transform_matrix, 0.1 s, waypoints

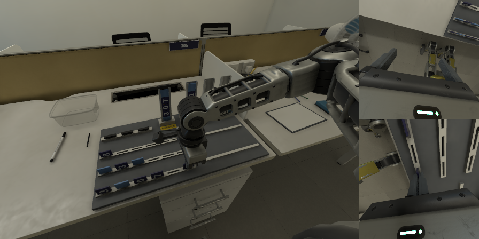R 349 -131 45, 0 0 -100, 100 0 0, 3. L 280 320 303, 0 0 -100, 0 -100 0, 110. Base. Head -18 42. Camera 120 -26 460, 71 -23 -67, -31 -95 0
right matrix: 0.003 1.000 0.000 0.349 1.000 -0.003 -0.001 -0.131 -0.001 0.000 -1.000 0.045; gripper: 0.003
left matrix: 1.000 0.000 0.000 0.280 0.000 -1.000 0.000 0.320 0.000 0.000 -1.000 0.303; gripper: 0.110
base: 0.000 0.000 0.000
head: -0.313 0.734

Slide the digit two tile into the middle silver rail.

right matrix: 0.008 1.000 0.002 0.351 1.000 -0.008 0.001 -0.132 0.001 0.002 -1.000 0.075; gripper: 0.000
base: 0.000 0.000 0.001
